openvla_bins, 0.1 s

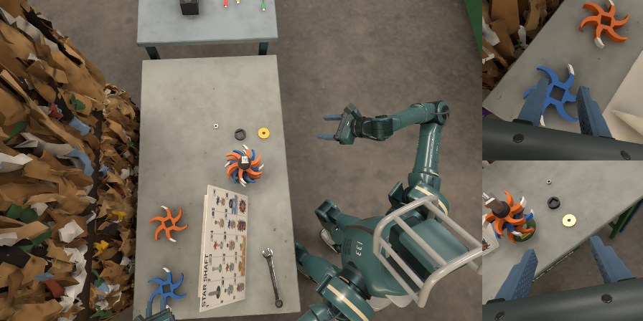R 299 -120 1086, -66 -8 75, 39 -89 24, 67. L -298 498 1051, -26 -33 91, 91 -40 12, 36. Base. Camera 1332, 1 -26 -97

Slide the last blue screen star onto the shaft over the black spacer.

128 128 128 128 128 128 154 128 139 142 127 128 127 84 128 128 128
